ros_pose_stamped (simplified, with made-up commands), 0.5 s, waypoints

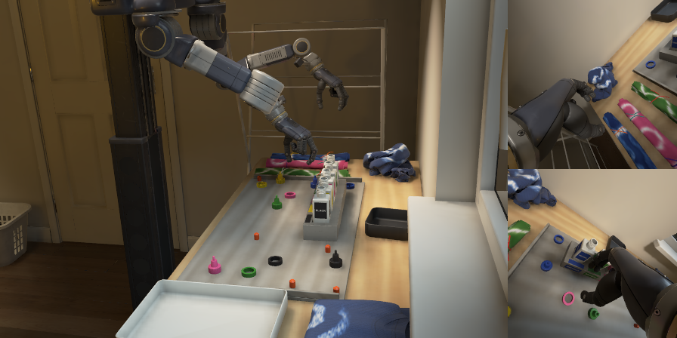R 394 73 137, 0 0 -100, 98 -19 0, 51, tips 15 14 125, 24 79 126, 6 79 125, -10 40 66, -22 39 60. L 461 425 229, 0 0 -100, -97 26 0, 60, tips 15 -9 124, 24 -84 125, 7 -84 125, -10 -40 66, -22 -39 60. Base. Camera 652 -1601 674, -22 92 -32, 97 22 -5
right_pose: {position: {x: 0.3943, y: 0.0725, z: 0.1365}, orientation: {x: 0.770, y: 0.638, z: 0.000, w: 0.001}}
right_gripper: {position: 0.0505}
right_thumb: {thumb_x: 0.0149, thumb_y: 0.0139, thumb_z: 0.1246}
right_index: {index_x: 0.0238, index_y: 0.0794, index_z: 0.1255}
right_middle: {middle_x: 0.0059, middle_y: 0.0794, middle_z: 0.1254}
right_ring: {ring_x: -0.0097, ring_y: 0.0403, ring_z: 0.0659}
right_little: {little_x: -0.0215, little_y: 0.0390, little_z: 0.0598}
left_pose: {position: {x: 0.4609, y: 0.4248, z: 0.2286}, orientation: {x: 0.608, y: -0.794, z: 0.001, w: 0.001}}
left_gripper: {position: 0.0597}
left_thumb: {thumb_x: 0.0150, thumb_y: -0.0093, thumb_z: 0.1245}
left_index: {index_x: 0.0238, index_y: -0.0841, index_z: 0.1254}
left_middle: {middle_x: 0.0066, middle_y: -0.0841, middle_z: 0.1253}
left_ring: {ring_x: -0.0099, ring_y: -0.0400, ring_z: 0.0660}
left_little: {little_x: -0.0216, little_y: -0.0394, little_z: 0.0600}
base: {forward: 0.0000, left: 0.0000, turn_left: 0.000}

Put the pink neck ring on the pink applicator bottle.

right_pose: {position: {x: 0.3610, y: 0.0669, z: 0.0503}, orientation: {x: 0.793, y: 0.609, z: 0.000, w: 0.001}}
right_gripper: {position: 0.0506}
right_thumb: {thumb_x: 0.0148, thumb_y: 0.0142, thumb_z: 0.1246}
right_index: {index_x: 0.0238, index_y: 0.0792, index_z: 0.1255}
right_middle: {middle_x: 0.0059, middle_y: 0.0793, middle_z: 0.1254}
right_ring: {ring_x: -0.0097, ring_y: 0.0403, ring_z: 0.0660}
right_little: {little_x: -0.0215, little_y: 0.0396, little_z: 0.0590}
left_pose: {position: {x: 0.4612, y: 0.4248, z: 0.2287}, orientation: {x: 0.608, y: -0.794, z: 0.001, w: 0.001}}
left_gripper: {position: 0.0600}
left_thumb: {thumb_x: 0.0152, thumb_y: -0.0090, thumb_z: 0.1245}
left_index: {index_x: 0.0238, index_y: -0.0843, index_z: 0.1254}
left_middle: {middle_x: 0.0068, middle_y: -0.0842, middle_z: 0.1254}
left_ring: {ring_x: -0.0100, ring_y: -0.0400, ring_z: 0.0660}
left_little: {little_x: -0.0214, little_y: -0.0394, little_z: 0.0601}
